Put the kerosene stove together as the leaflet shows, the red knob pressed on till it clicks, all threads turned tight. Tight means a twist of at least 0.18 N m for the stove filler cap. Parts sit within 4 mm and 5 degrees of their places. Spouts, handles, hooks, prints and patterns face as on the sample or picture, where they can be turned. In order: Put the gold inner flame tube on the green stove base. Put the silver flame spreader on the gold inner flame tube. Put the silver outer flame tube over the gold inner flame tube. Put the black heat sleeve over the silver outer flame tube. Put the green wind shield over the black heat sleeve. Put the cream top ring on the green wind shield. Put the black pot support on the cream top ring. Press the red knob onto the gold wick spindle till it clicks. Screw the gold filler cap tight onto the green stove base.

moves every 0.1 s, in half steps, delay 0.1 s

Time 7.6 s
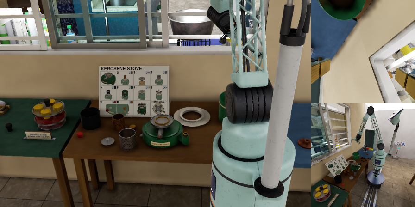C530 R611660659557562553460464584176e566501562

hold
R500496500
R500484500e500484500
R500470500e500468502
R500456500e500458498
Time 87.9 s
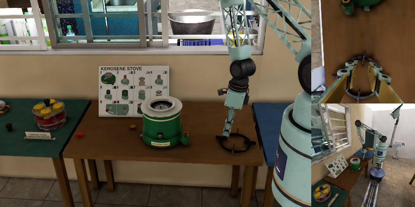C530 R575748595486599504533500594031e572554626

R496532501
R498518500
R498508502
R500502500
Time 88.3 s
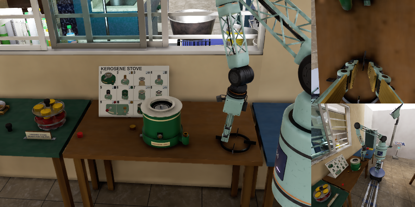C530 R574754595486599505533500594031e570560628

hold
R500500500500500500469
hold
hold
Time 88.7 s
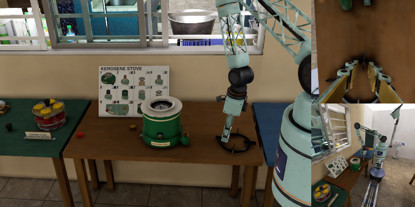C530 R574754595486599505533500594025e570560628

hold
hold
hold
hold
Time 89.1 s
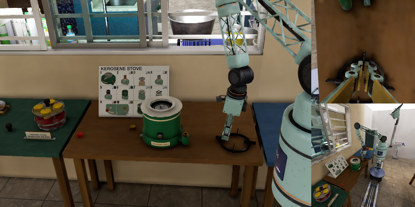C530 R574755595486599505533500594003e570560628

hold
R500496500
R500488500
R494474501500502500500
R483458506500504498500
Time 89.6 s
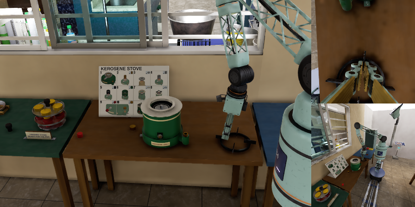C530 R573752595486599505534500594003e570557627

R466442512501508494500
R449430518501510492500
R437424522501514492500
R432418525501518494500
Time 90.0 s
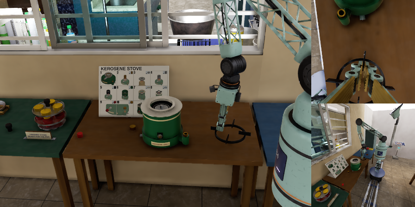C530 R564738599491599506541498591003e562537611

R432416525502522498500
R434414524502522500500
R434414524502522502500
R432416525501522504500
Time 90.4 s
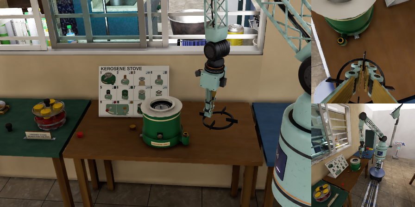C530 R549719604494599508556497583003e558517592

R428420525501520504500
R426424527501518504500
R420430528501516504500
R416440527503514504500
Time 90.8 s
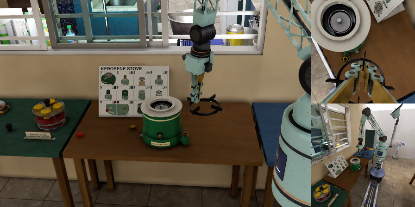C530 R533702610493599509568498573003e558504577

R406452526503514504500
R402460528503514504500
R399476529501510504500
R395492529499508506500
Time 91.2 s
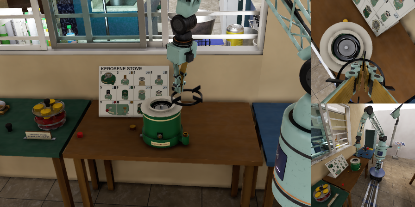C530 R512693616493599511575498566003e552503570

R398506527499508506500
R406514526501508504500
R423524520501506504500
R446526515
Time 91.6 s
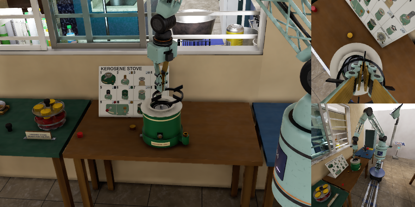C530 R491696622493599511579498562003e542511571

R471520508
R488510500501500504500
R498504500
R502502500
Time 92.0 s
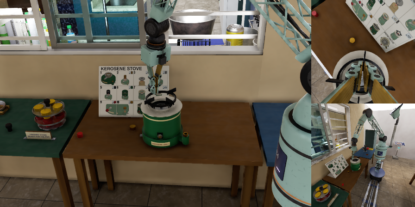C530 R487699623491599512579500561003e539514572

hold
R500500500498500500500
hold
hold
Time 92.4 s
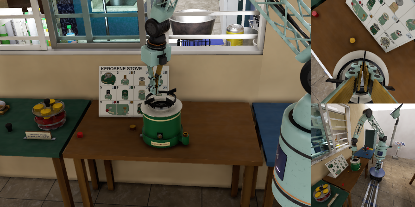C530 R487699623491599511579500561003e539514572

R502502500
R502506498
R500514498
R498522498
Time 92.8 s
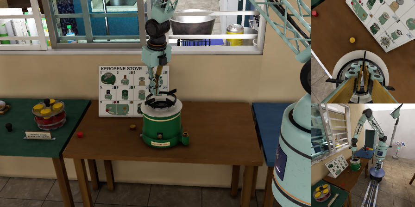C530 R487700623491599511579500561003e538515573

R500524500
R500524500
R500520500
R500516500
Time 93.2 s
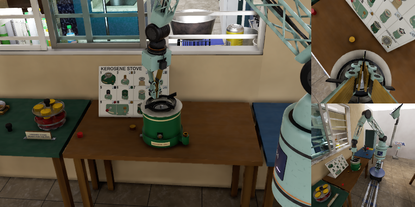C530 R487706623491599511579500561003e536518575

R500510500
R500504500
hold
R502500498
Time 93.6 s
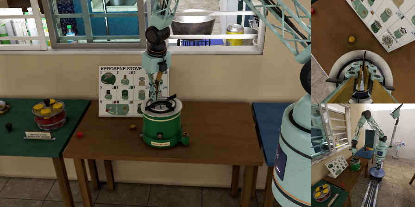C530 R487707623491599511579500561003e536519575

hold
hold
R500502500500500500516
hold
hold
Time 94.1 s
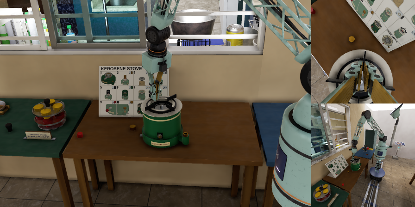C530 R487707622491599511579500561006e536519575

hold
hold
hold
R500498500
R500494500
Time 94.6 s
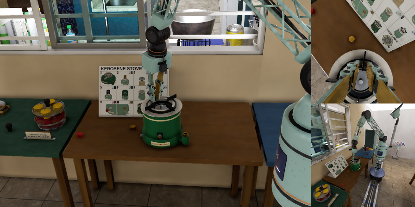C530 R487707622491599511579500561022e536519575

R500490500
R494478497500498500500
R485466494504496503500
R463462489507494509500
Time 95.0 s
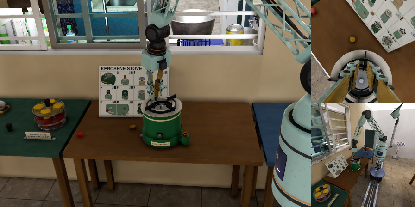C530 R486703622490599512578500563022e537516573

R439472488510490513532
R417494489514486518500
R401514487517486522500
R399532489519486525500
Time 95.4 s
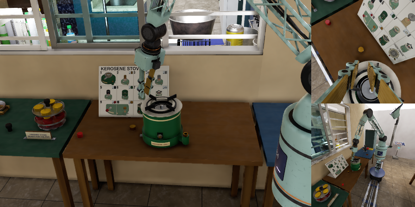C530 R469701619477595520572503569042e532516567

R398544491519484525500
R400552491519484525500
R400558491517484524500
R404558494517484524500
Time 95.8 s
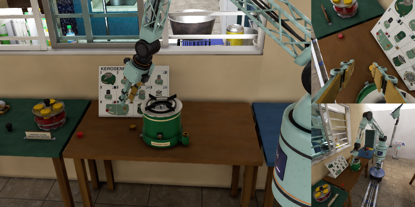C530 R447711618460587528563504578054e520529567

R406560496517486522500
R406560494518486520500
R406562496516484518500
R408562496514484514500
